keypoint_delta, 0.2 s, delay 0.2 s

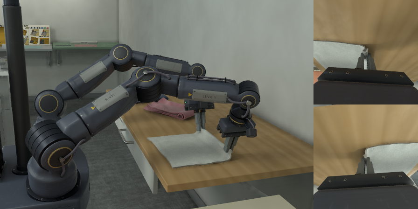R 260 448 1021, -11 94 33, -95 0 -30, 4. L 190 449 1216, 10 94 -33, 95 1 30, 8. Base. Camera 1354, 1 28 96, 100 -3 0

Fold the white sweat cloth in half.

R464469490524497507533502510 L465470489522495506531501509 B500500500
